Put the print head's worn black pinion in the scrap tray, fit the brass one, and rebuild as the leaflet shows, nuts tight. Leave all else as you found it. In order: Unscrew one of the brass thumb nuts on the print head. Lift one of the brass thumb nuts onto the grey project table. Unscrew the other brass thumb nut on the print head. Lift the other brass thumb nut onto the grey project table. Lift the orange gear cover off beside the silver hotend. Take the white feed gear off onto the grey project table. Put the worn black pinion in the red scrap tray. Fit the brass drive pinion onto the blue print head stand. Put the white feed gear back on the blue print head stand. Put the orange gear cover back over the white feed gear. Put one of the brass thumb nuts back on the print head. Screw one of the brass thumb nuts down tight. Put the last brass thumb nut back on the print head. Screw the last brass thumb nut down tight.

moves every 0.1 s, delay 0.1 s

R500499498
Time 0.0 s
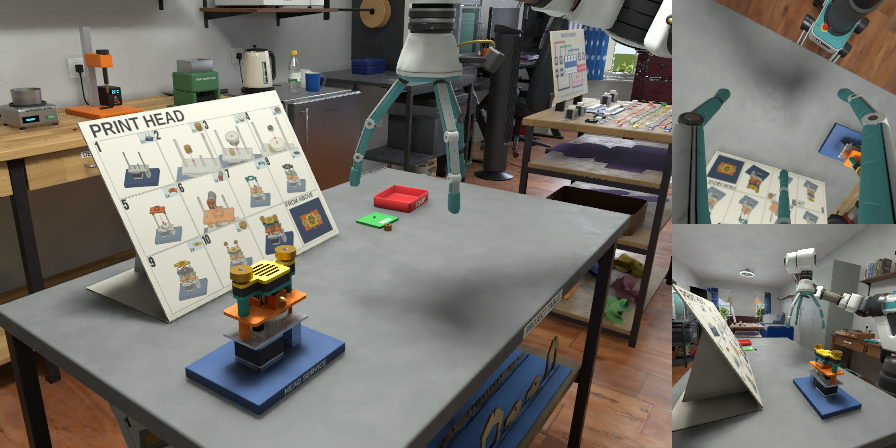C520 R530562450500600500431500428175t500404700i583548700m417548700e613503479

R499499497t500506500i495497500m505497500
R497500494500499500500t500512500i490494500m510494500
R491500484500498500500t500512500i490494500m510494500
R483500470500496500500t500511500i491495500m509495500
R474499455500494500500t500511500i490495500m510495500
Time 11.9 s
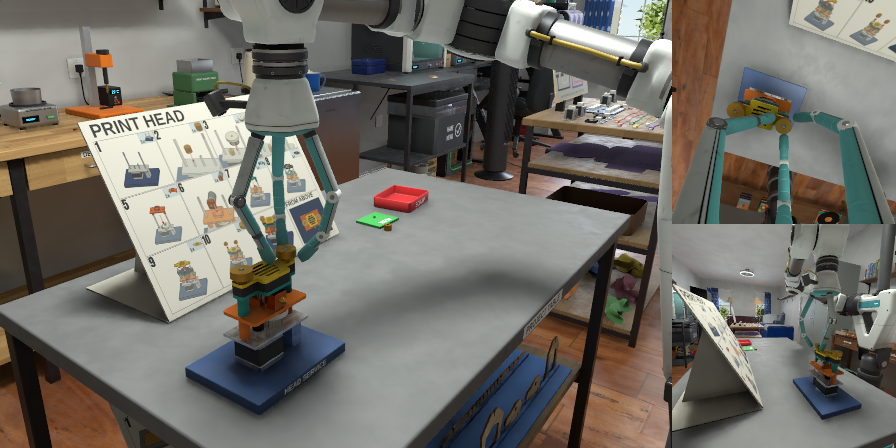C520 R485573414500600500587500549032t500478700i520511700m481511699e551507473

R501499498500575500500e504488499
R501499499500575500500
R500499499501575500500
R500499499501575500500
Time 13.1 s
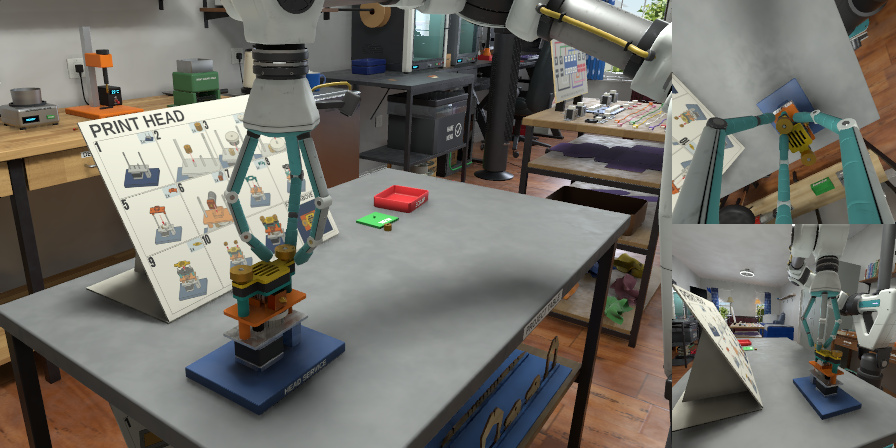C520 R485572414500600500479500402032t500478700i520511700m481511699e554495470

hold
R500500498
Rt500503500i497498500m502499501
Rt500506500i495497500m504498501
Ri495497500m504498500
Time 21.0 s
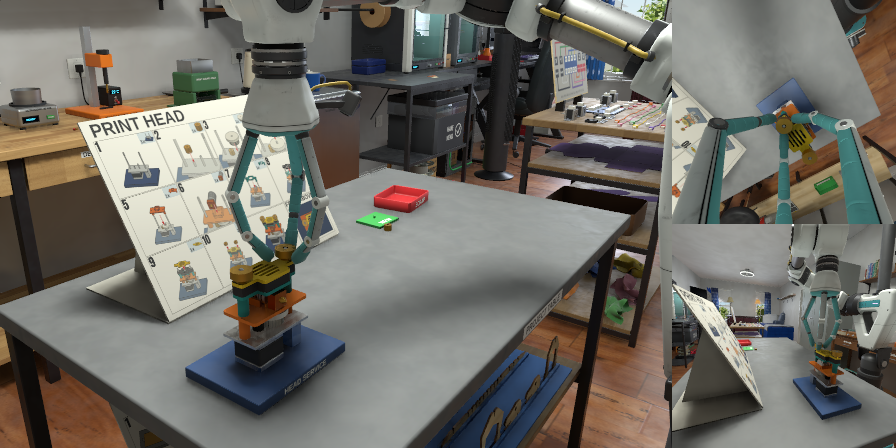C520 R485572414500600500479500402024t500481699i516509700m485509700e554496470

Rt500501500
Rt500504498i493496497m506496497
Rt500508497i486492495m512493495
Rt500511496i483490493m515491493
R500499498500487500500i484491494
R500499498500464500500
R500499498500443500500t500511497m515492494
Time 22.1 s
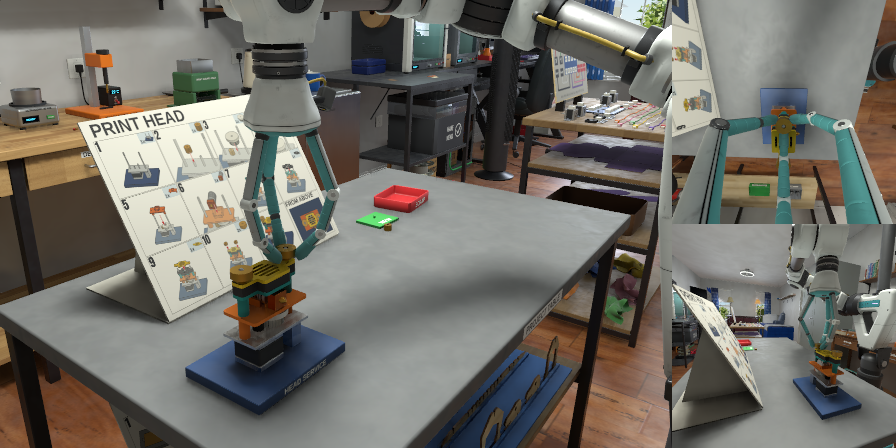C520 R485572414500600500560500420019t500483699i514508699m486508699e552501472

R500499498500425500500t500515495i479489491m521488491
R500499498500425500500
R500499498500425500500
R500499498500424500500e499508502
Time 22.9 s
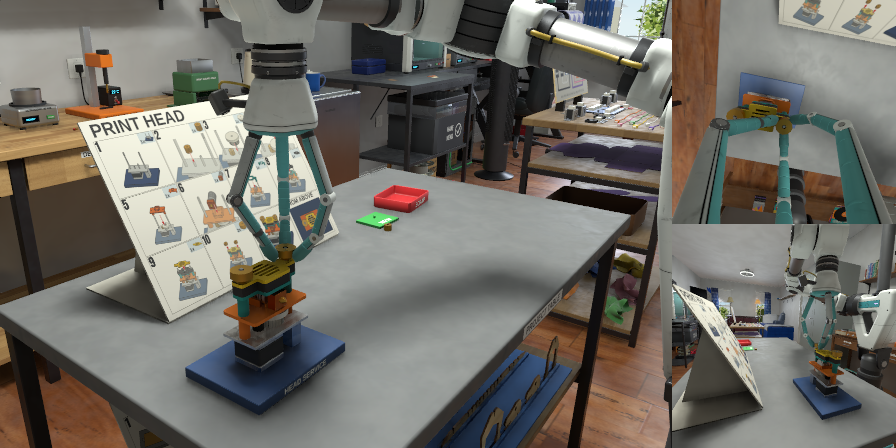C520 R485572414501600500568499574019t500484698i514508699m486508699e551508473

R500499498500425500500
R500499498500425500500
R500499498500425500500
R501498498500425500500
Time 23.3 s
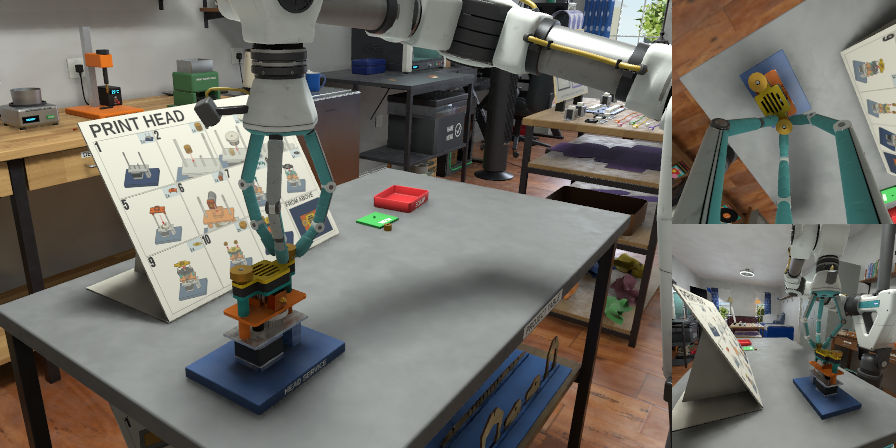C520 R485572414500600500487500599019t500484698i513509699m486508699e550511473

R501498498500424500500
R500498498500424500500t500514496i480488492m523489491
R500499499500424500500
R500499499500425500500
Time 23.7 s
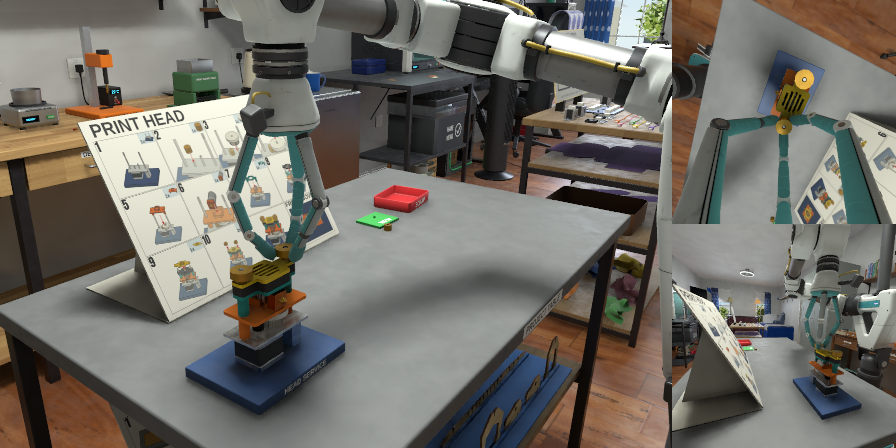C520 R485572414500600500415500553019t500484698i513508699m486508699e549514473

R500499499500425500500
R500499499501438500500
R500499499501461500500
hold
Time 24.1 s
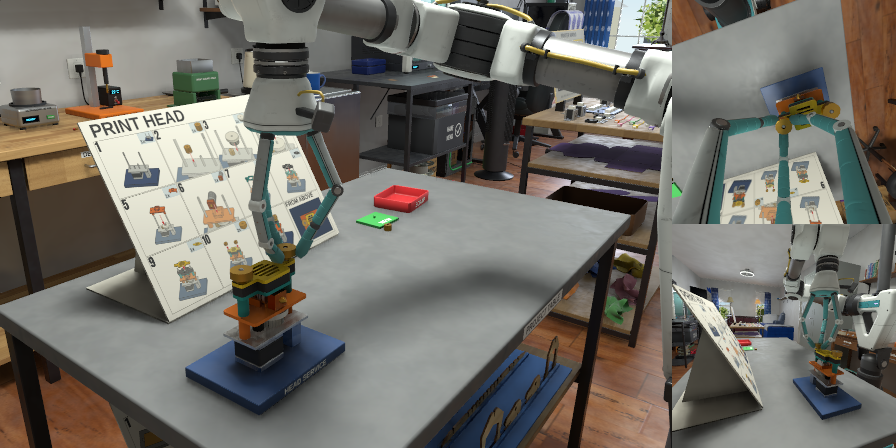C520 R485572414500600500403500476019t500484699i514508699m486508699e549516473

hold
hold
hold
R500499498500501500500t500511496i485492494m518492493
R500499498500506500500t500504499i495497498m506497498
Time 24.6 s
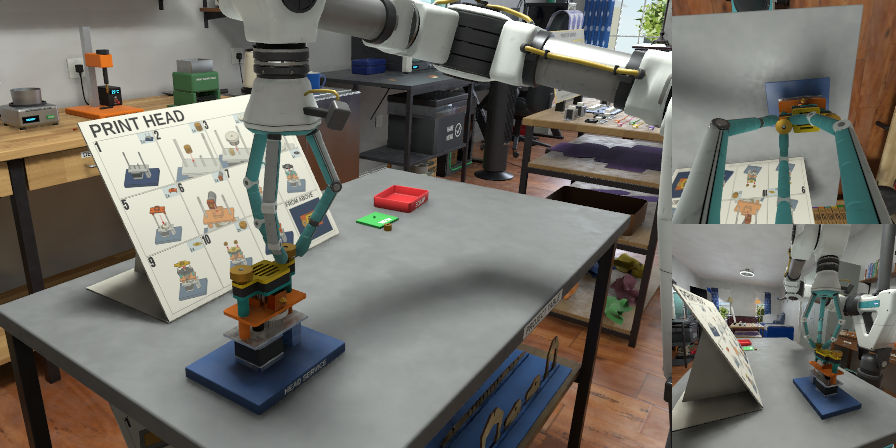C520 R485572414500600501405500468019t500484699i514508699m486508699e549516473

R500499498500526500500t500499500i501500500m499500500
R500499498500548500500t500499500i501501500m499500500
R500499498500565500500t500498500i501501500m498500500
R500499499500572500500t500498500i501502500m498500500
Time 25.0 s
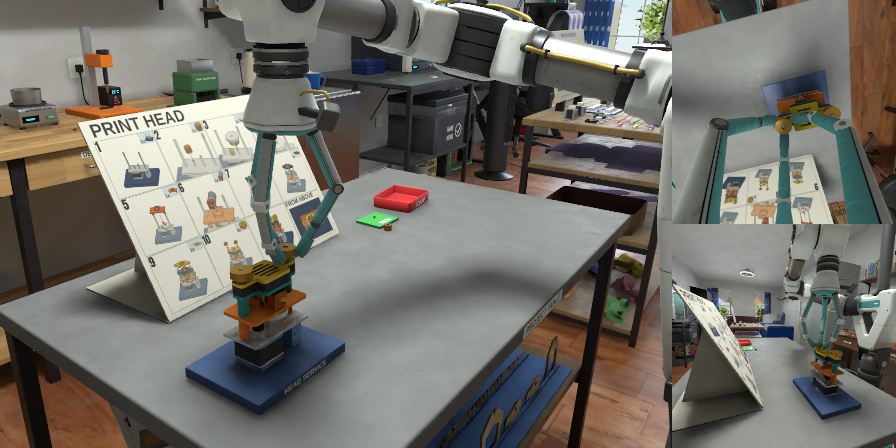C520 R485572414500600500400500492023t500482699i516508699m485510700e549515473

R500499499500575500500t500497500i502502500m498500500e502492500
R500499499500575500500t500498500
R500499499500575501500i502501500m498502500
R501499498500575501500i502501500
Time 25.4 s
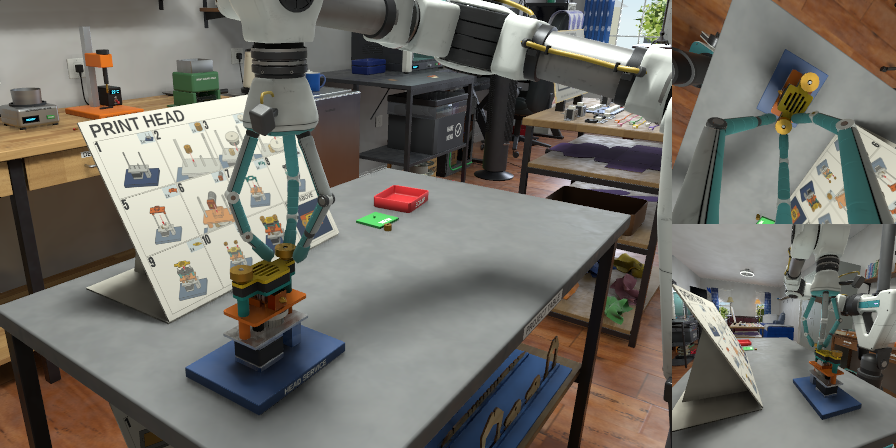C520 R485572414500600501436500577028t500479699i517510699m482510700e550512473

R500499498500575501500t500499501
R500499498500575500500
R500499499500575500500
R500499499500575500500
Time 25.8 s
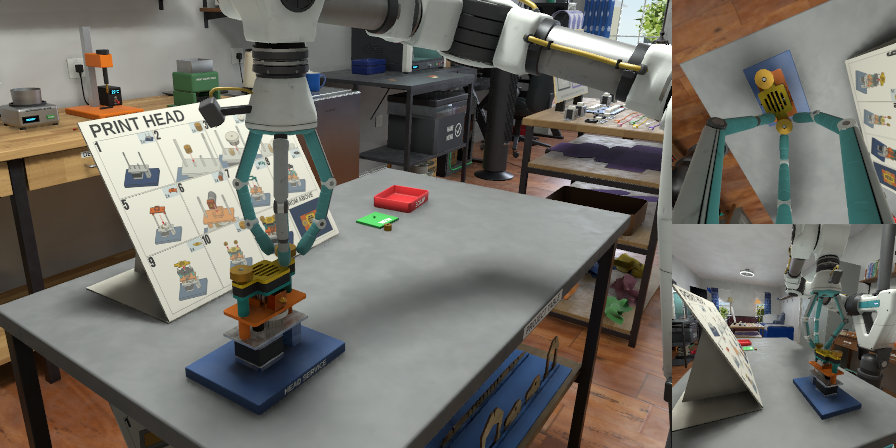C520 R485572414500600500518500598031t500478700i519511699m481511700e550510473

R500499499500575501500
R500499498500575501500
R500499498500575500500
R500499498500575500500
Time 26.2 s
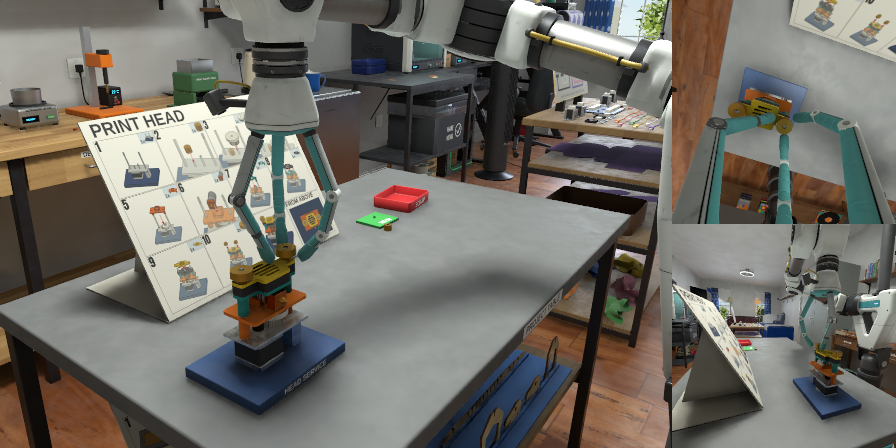C520 R485572414500600500587500549031t500478700i519511699m481511700e551507473

R500500499500575500500e502488498
R500499499500575500500
R501499499500575500500
R500499498500575500500
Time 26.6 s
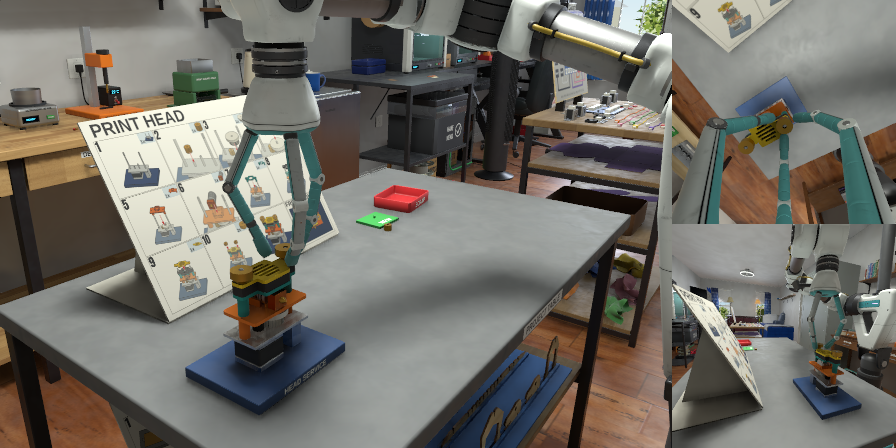C520 R485572414500600500594500465031t500478700i519511699m481511700e552503472

R500500499500575500500
R500499498500575500500
R500499498500575500500
R500499498500571500500
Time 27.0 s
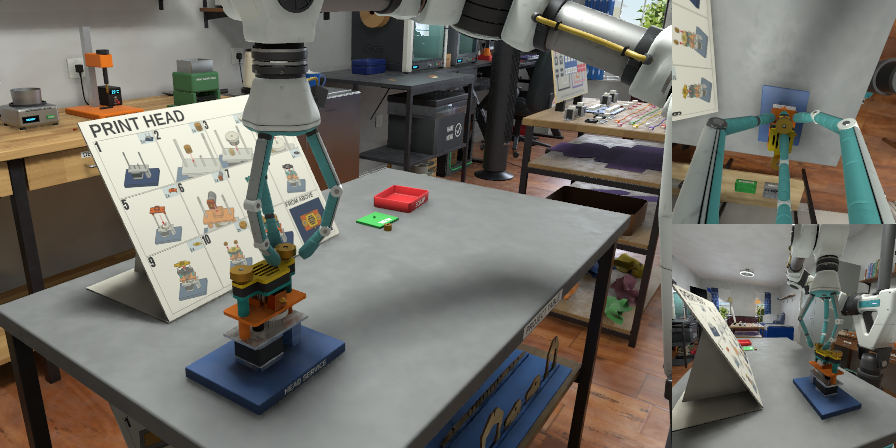C520 R485572414500600500533500406031t500478700i519511699m481511700e553498471

R500500499500551500500
R500499499
hold
hold
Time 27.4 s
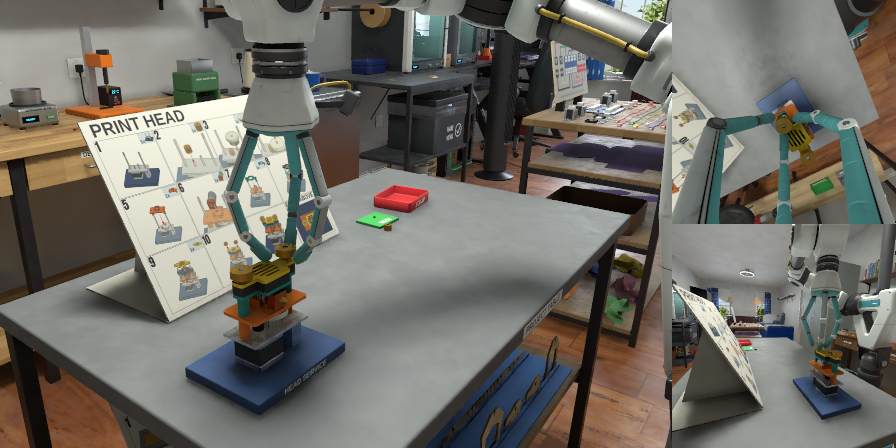C520 R485572414500600500479500402031t500478700i519511699m481511700e554496470

hold
hold
Rt500506500i496498500m505497500
hold
Rt500506500m505497500
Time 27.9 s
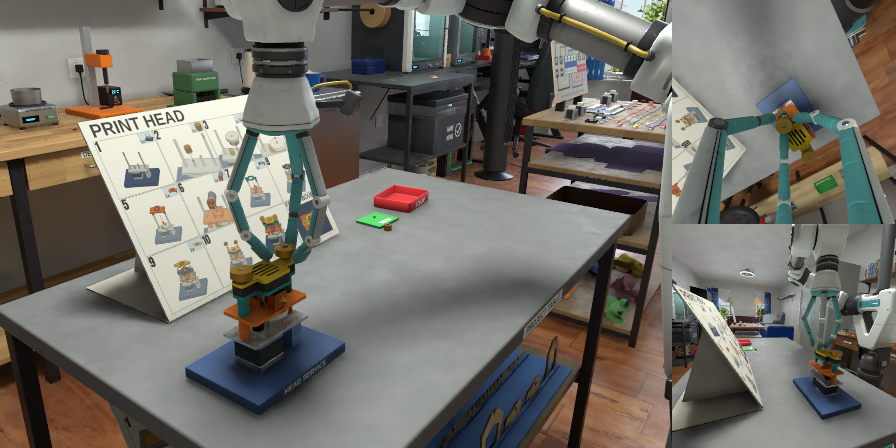C520 R485572414500600500478500402024t500482700i516510699m484509700e554496471

Rt500501500i496498501m505497500
Ri496498500m501499499
Rt500503499i499499500m502498499
Rt500510497i492495496m510494496
Rt500515495i486492494m517491494
R500499498501487500500
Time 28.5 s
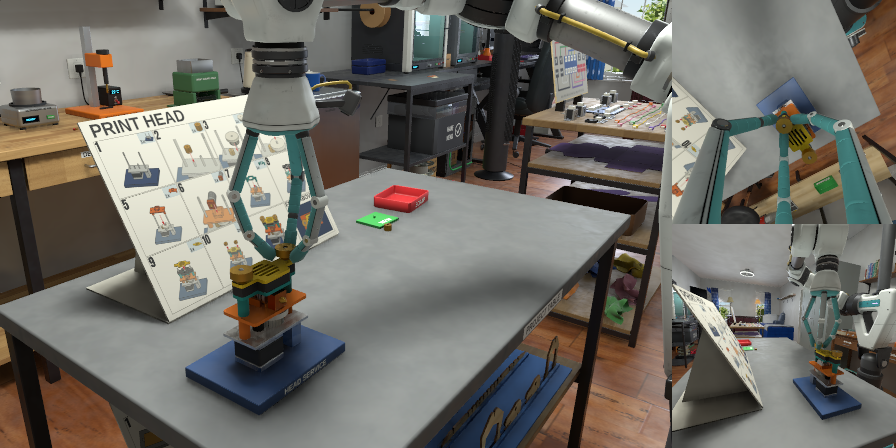C520 R485572414500600500479500402020t500484700i514509699m486508700e554496471

R500499498501464500500i486492495
R500499497500442500500i486491494
R500499498500430500500t500513496i486490494m517492494
R500499498500427500500t500515495i484489493m519491493
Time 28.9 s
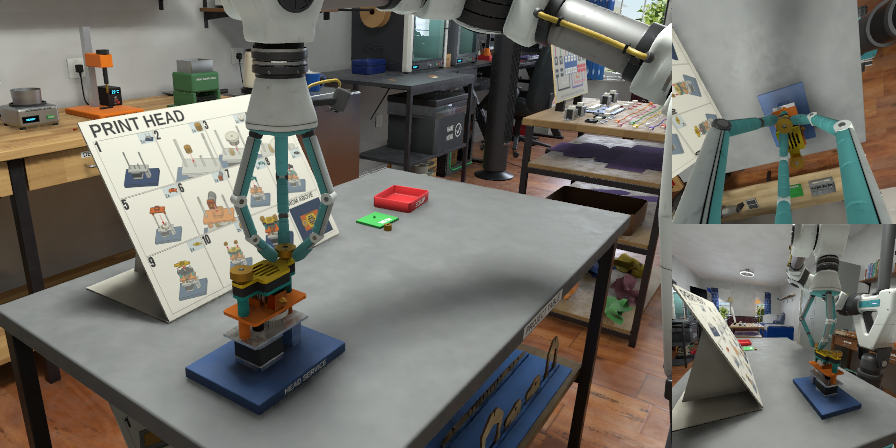C520 R485572414500600500532500405019t500484699i514509699m486507700e553499471

R500499498501425500500t500517494i481488492m521490491
R500499498501425500500i480487491m522489491
R500499498501425499500
R500499498500425499500i480486491
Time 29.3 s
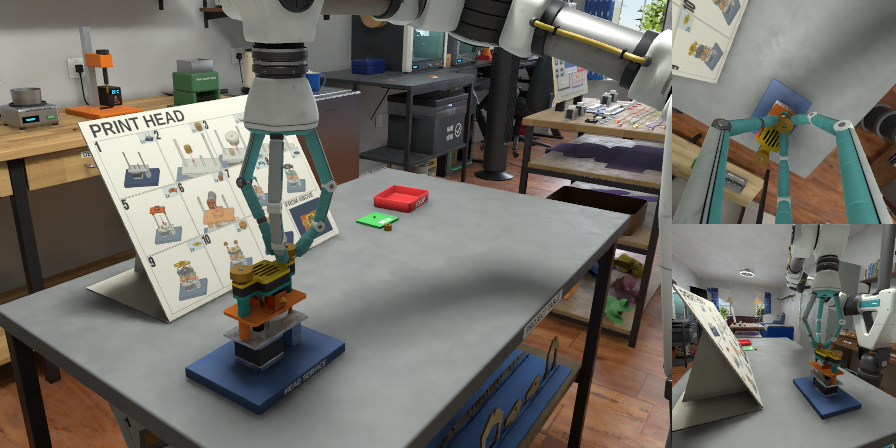C520 R485572414500600500593500463019t500485699i514509699m487507699e552504472

R500499498500425499500
R500499499500424500500
R500499499500424500500
R500499499500425500500
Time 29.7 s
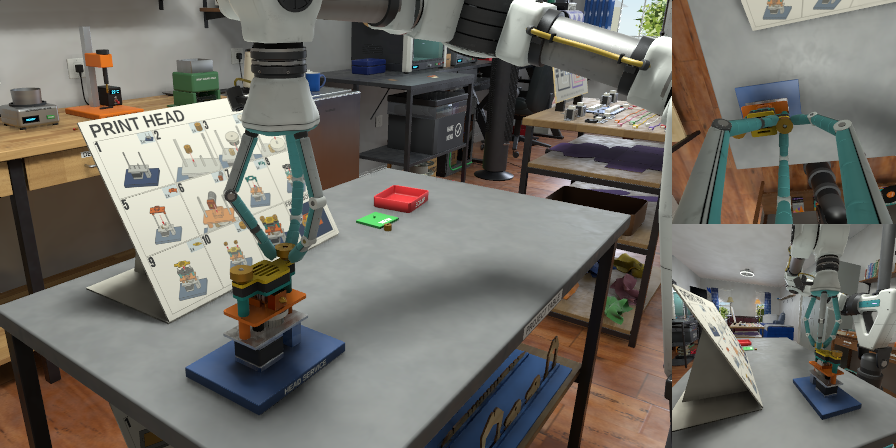C520 R485572414500600500588500548019t500485699i514509699m486508699e551508473

R500499499500425500500i481486491m523490491
R500498499500425500500
R500499499500425500500
R499499499500425500500
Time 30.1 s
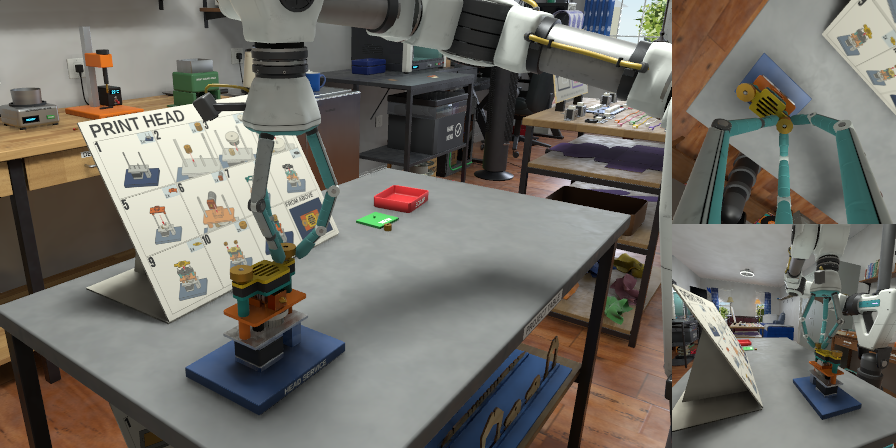C520 R485572414500600500520500598019t500485699i514509699m486508699e550511473

R499499499500424500500
R499499498500424500500
R499499498500425500500
R499499498500425500500
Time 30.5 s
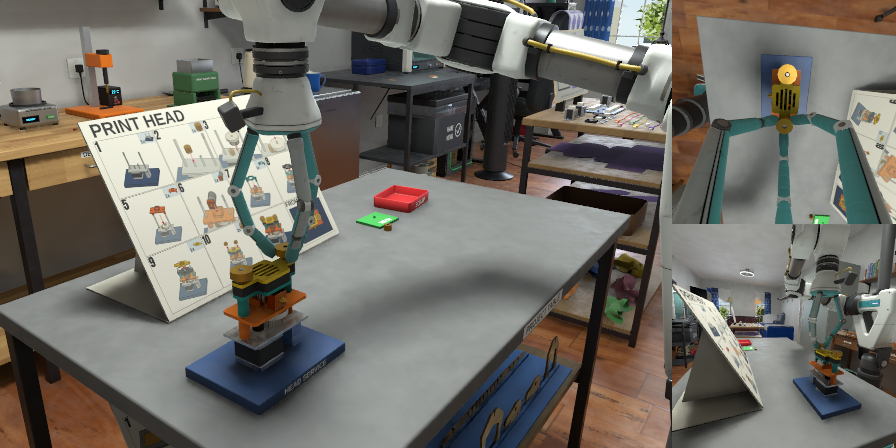C520 R485572414500600500437500578019t500485699i514509699m486508699e550513473

R499498498500425500500
R499498498500424500500
R499499497500424500500
R499499497500438500500
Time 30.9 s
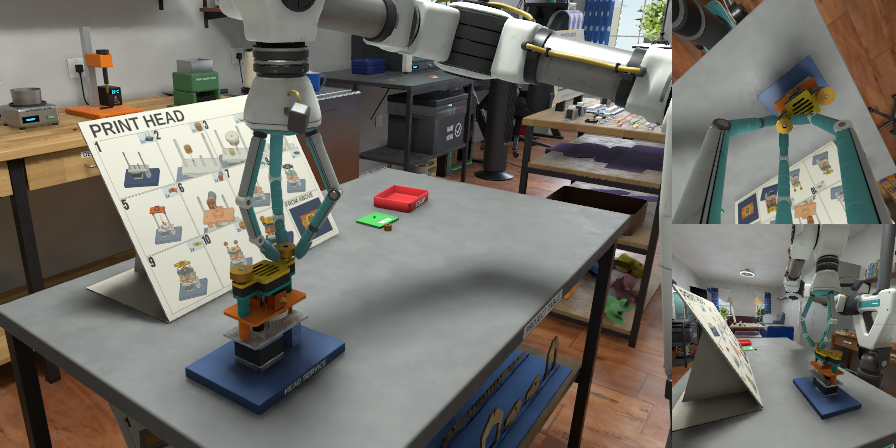C520 R485572415500600500400500501019t500484699i514509699m487508699e549515473

R500499497500461500500i480486491m523491491
hold
hold
hold
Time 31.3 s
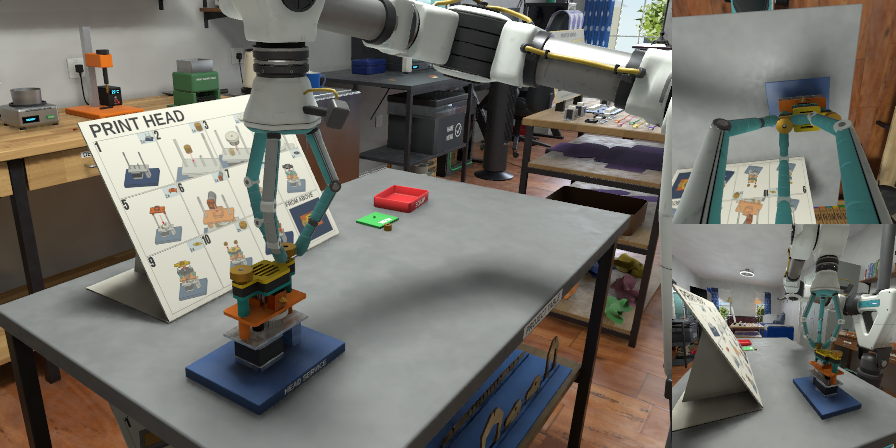C520 R485572415500600500405500468019t500485699i514509699m487508699e549516473

hold
R500499497500501500500t500512497i485489494m518493494
R500499497500506500500t500504499i495496498m506498498
R500499497500526500500t500499500i501500500m499500500
R500499497500549500500i501501500m499501500
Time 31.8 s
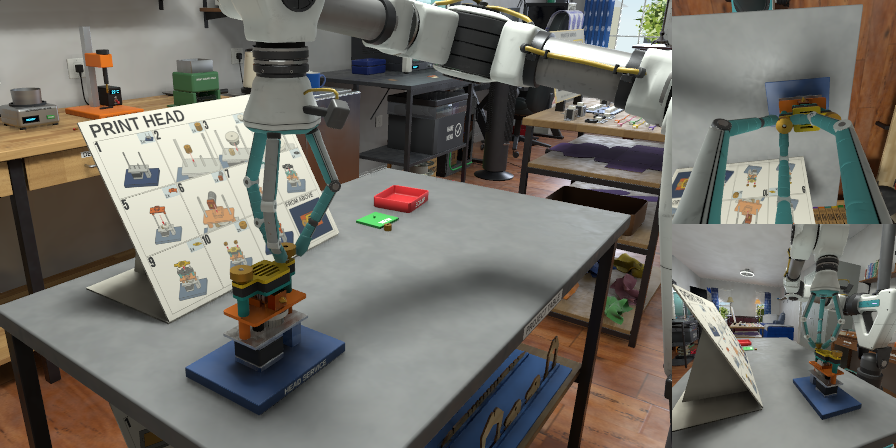C520 R485572414500600500404500471020t500483699i515508699m486508700e549516473

R500499497500566500500t500499500i501501500m499501500e501493500
R500499498500573500500t500499500i502502500m499501500
R500499499500575500500t500497500i503502500m497501500
R500499499500575500500t500497499
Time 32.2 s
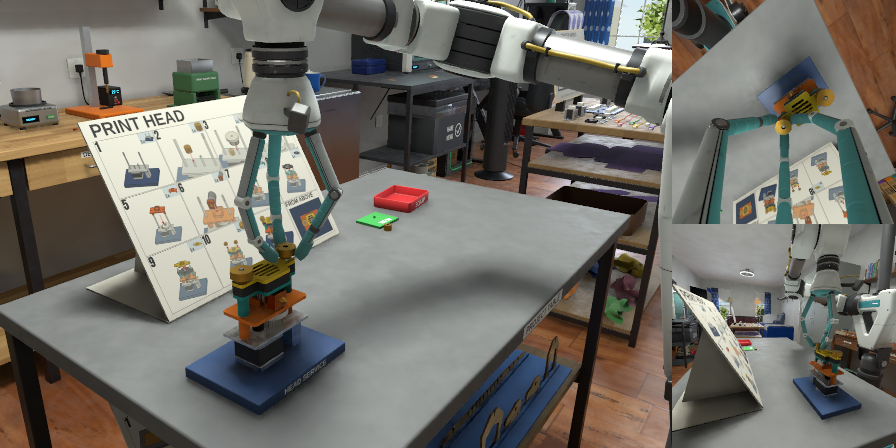C520 R485572414500600500409500542025t500481700i517510699m484511700e549513473

R501499499500575500500m498500499
R500499499500575500500t500499500m498501499
R500499499500575501500
R500499499500575501500i501500500
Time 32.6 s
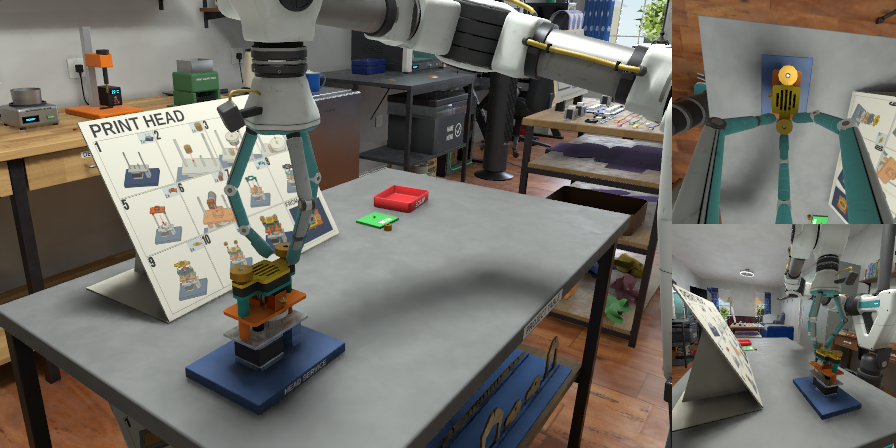C520 R485572414500600500474500597031t500478699i519511699m481511699e550511473

R501499498500575501500
R500499498500575500500t500499500
R500499498500575500500
R500499498500575500500
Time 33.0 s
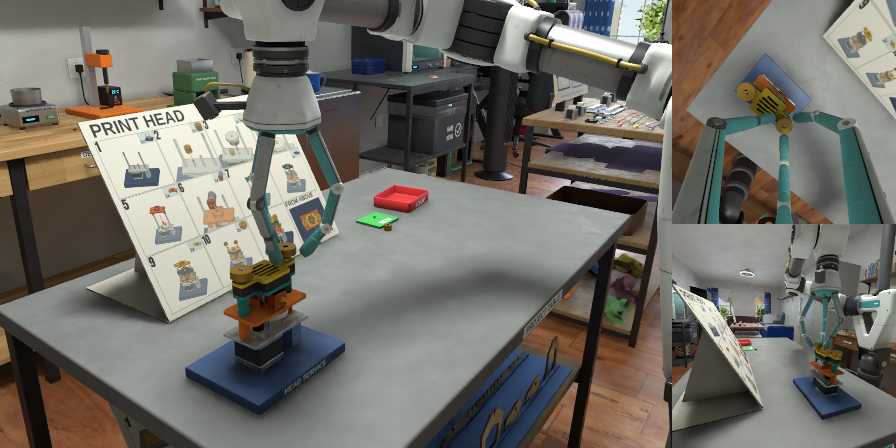C520 R485572414500600500558500582032t500478699i519511699m480512699e551509473

R500500499500575500500e502488498
R500499499500575500500
R500499499500575500500
R500499498500575500500
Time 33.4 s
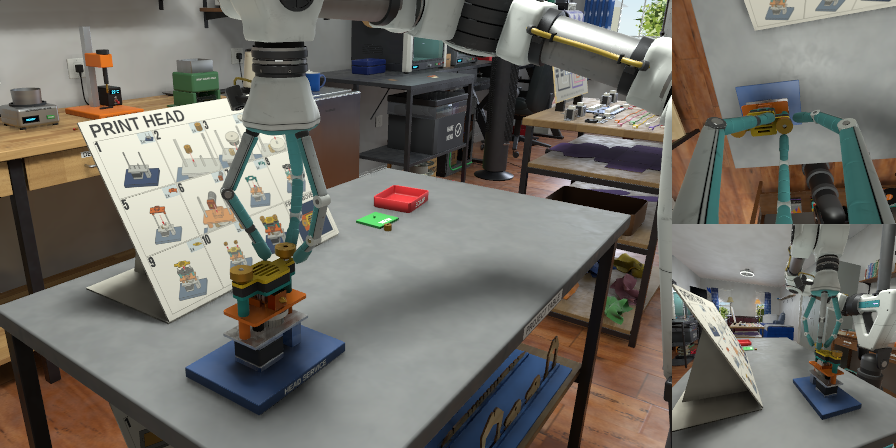C520 R485572414500600500600500508032t500477699i519511699m480512699e552504472

R500500498500575500500
R500499499501575500500
R501499498501575500500
R500499498500575500500
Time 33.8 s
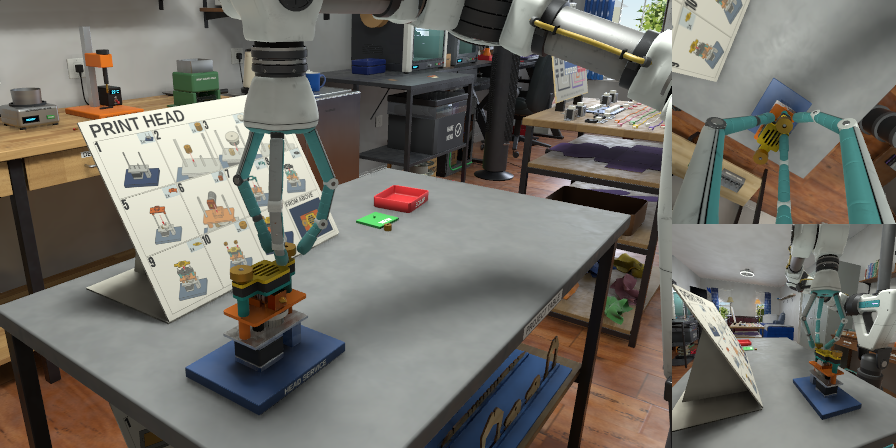C520 R485572414500600500570500429032t500477699i519511699m480512699e552500471

R500499499500575500500
R500499499500571501500
R500499499500551500500
hold
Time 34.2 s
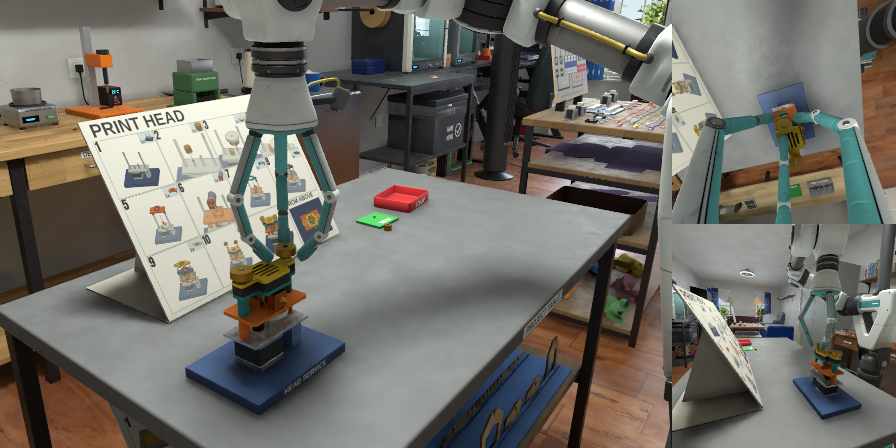C520 R485572414500600501493501400032t500477699i519511699m480512699e554496470

R500500498500510500500
hold
hold
hold
